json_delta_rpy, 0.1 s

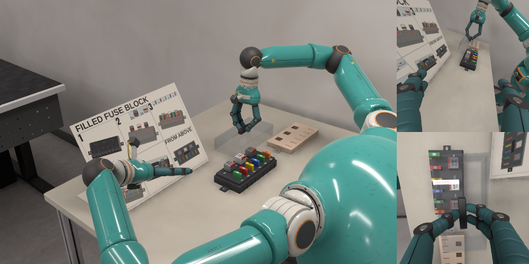R 501 -135 145, 3 7 -100, 99 10 3, 8, tips 0 -13 145, 12 12 146, -12 12 146. L 440 269 195, 18 -88 -44, -94 -29 19, 126, tips 0 75 145, 12 -74 147, -12 -74 147. Base. Camera -332 859 814, 64 -60 -47, -70 -72 -4

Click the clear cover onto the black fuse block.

{"right": {"position": {"x": -14.7, "y": 13.9, "z": -3.2}, "rotation": {"roll": -0.3, "pitch": -0.1, "yaw": -0.7}, "grip": 0.00}}
